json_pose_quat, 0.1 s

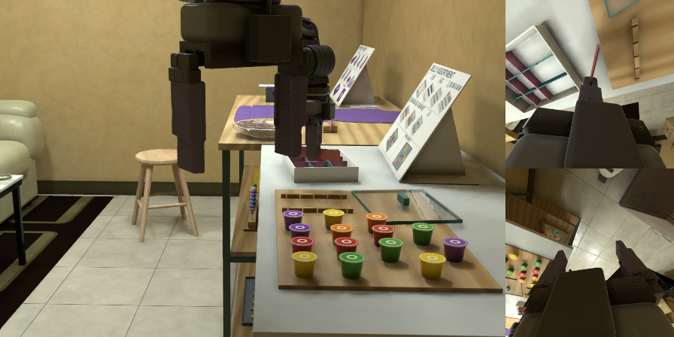R 578 -213 278, 0 0 -100, 0 -100 0, 94. L -24 425 91, 0 0 -100, 37 -93 0, 1. Base. Camera 1000 -517 389, -78 58 -24, 60 80 1
{"right": {"position": [0.578, -0.213, 0.278], "rotation": [0.000, -1.000, 0.000, 0.000], "gripper": 0.094}, "left": {"position": [-0.024, 0.425, 0.091], "rotation": [0.002, -0.982, -0.187, -0.001], "gripper": 0.001}, "base": [0.000, 0.000, 0.000]}

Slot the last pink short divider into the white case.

{"left": {"position": [-0.037, 0.450, 0.090], "rotation": [0.003, -0.964, -0.267, 0.001], "gripper": 0.000}}
